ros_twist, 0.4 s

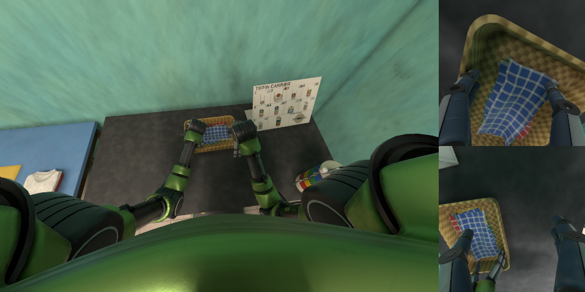R 431 -126 188, 0 0 -100, -100 1 0, 126, tips 0 -75 145, 12 74 147, -12 74 147. L 549 86 59, 1 0 -100, 93 37 1, 112, tips 0 66 149, 12 -63 151, -12 -63 150. Base. Camera 94 -7 867, 43 -5 -90, -11 -99 0

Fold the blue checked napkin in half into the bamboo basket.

right_twist: {linear: {x: 0.000, y: 0.000, z: 0.000}, angular: {x: 0.00, y: 0.00, z: 0.00}}
right_gripper: {position: 0.126}
right_thumb: {thumb_x: 0.000, thumb_y: 0.000, thumb_z: 0.000}
right_index: {index_x: 0.000, index_y: 0.000, index_z: 0.000}
right_middle: {middle_x: 0.000, middle_y: 0.000, middle_z: 0.000}
left_twist: {linear: {x: -0.011, y: 0.014, z: 0.119}, angular: {x: 0.00, y: 0.01, z: -0.21}}
left_gripper: {position: 0.126}
left_thumb: {thumb_x: 0.000, thumb_y: 0.004, thumb_z: -0.001}
left_index: {index_x: 0.000, index_y: -0.016, index_z: -0.008}
left_middle: {middle_x: 0.000, middle_y: -0.008, middle_z: -0.003}
cmd_vel: {linear: {x: 0.000, y: 0.000}, angular: {z: 0.000}}
